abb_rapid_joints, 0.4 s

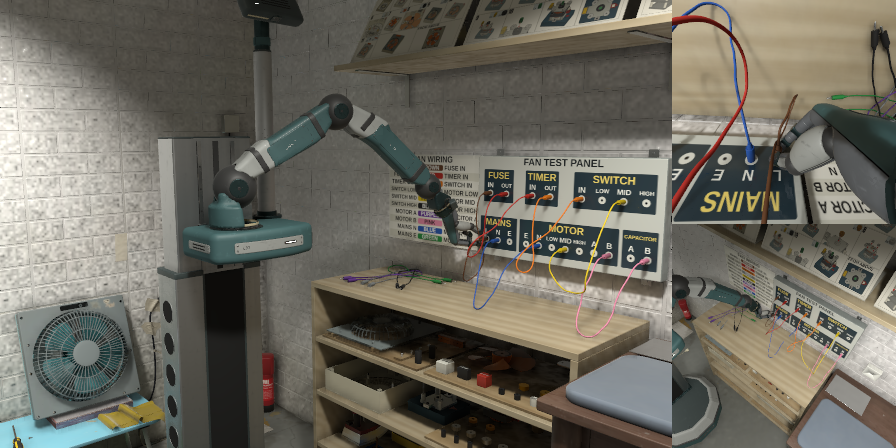R joints -71 49 84 7 -157, 326 686 162, 53 81 -25, -35 -6 -93, 0, tips 17 37 124, 16 57 126, 6 44 65. Torso joints 660. Base. Camera 1438 -797 457, -77 63 -14, 64 77 -1
MoveAbsJ [-70.9,49.2,83.5,7.1,-156.9], vmax, fine, tool0;
g_MoveTo 0.0;
Set_thumb [16.6,36.9,124.5];
Set_index [16.3,56.8,125.6];
Set_middle [6.2,44.2,65.4];
Set_torso [660.2];
Set_base [0.0,0.0,0.0];

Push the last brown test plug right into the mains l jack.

MoveAbsJ [-71.0,49.4,83.1,6.8,-157.0], vmax, fine, tool0;
Set_thumb [17.8,59.9,115.5];
Set_index [20.3,34.9,115.7];
Set_middle [6.2,44.3,62.7];
